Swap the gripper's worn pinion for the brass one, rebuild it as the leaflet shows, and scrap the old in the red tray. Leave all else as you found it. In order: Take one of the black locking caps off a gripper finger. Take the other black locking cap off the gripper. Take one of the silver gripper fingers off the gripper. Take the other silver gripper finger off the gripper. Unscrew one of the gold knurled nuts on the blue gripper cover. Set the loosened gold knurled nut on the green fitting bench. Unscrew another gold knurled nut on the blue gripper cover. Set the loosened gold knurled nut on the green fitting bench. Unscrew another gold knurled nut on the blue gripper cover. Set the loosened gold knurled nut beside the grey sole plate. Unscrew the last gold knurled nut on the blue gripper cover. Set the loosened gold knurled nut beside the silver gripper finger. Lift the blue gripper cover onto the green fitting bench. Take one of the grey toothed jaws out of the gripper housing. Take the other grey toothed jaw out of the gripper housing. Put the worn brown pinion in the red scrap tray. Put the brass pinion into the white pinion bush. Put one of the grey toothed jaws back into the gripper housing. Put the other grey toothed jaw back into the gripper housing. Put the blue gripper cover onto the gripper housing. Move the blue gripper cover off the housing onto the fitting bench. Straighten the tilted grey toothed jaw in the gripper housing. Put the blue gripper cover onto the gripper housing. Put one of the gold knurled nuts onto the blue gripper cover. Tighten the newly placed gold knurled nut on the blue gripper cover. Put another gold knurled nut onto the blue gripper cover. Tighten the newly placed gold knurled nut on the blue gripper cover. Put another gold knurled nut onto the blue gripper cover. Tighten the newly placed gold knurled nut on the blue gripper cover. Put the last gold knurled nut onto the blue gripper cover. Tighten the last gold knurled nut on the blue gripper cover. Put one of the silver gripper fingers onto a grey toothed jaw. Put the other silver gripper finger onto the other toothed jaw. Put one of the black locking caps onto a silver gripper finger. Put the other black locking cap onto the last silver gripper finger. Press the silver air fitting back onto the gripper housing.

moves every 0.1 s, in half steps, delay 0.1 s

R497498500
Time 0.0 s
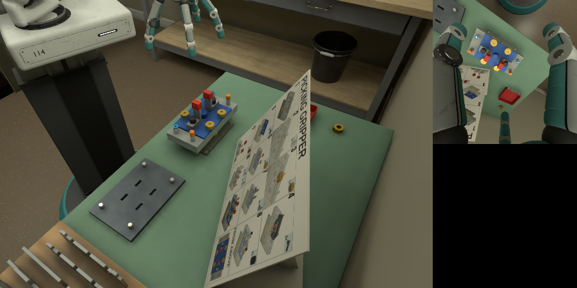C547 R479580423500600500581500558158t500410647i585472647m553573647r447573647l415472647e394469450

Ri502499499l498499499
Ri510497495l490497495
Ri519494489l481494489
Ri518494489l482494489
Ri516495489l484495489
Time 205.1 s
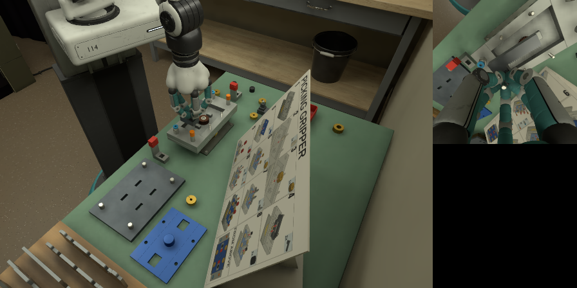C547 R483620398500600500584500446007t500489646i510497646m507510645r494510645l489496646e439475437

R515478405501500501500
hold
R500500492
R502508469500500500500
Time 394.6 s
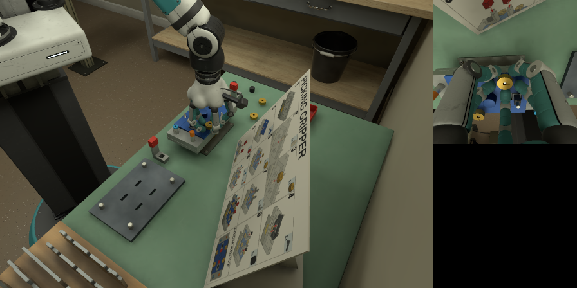C547 R494634402500600500400500499030t500477647i522492647m514519646r487519647l478493647e422499414

hold
R497486500
R499472501500496500500t500499500i501500500m500501500r499501500l499500500
R510470512499470499500
R525476523499438499500
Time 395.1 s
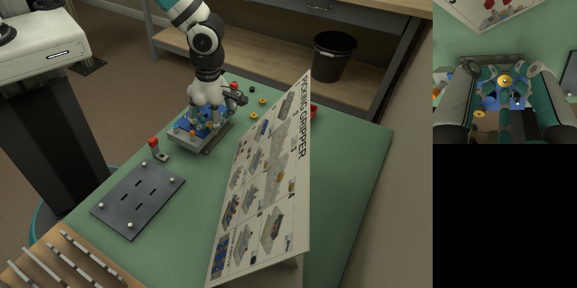C547 R494631402500600500400500498031t500477646i522493647m514519646r486519647l478493647e421498414

R536484531500414500500
R539490534500402500500
R541494536500398500500
R541496536500398500500
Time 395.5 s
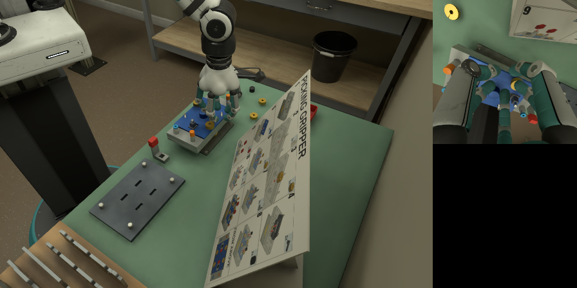C547 R502628408500600500419500441032t500476646i523492647m514520647r485520647l477493647e423500417

R542500537501398499500
R541502538501396499500
R541506538500396500500
R541510536500398500500
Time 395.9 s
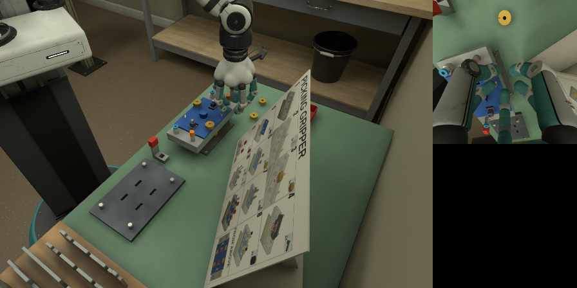C547 R511628415500600500475500403032t500476646i523492647m514520647r485520647l477493647e428506421

R541516536501398499500
R541518536501398499500
R536518531500408500500
R529516527501424499500
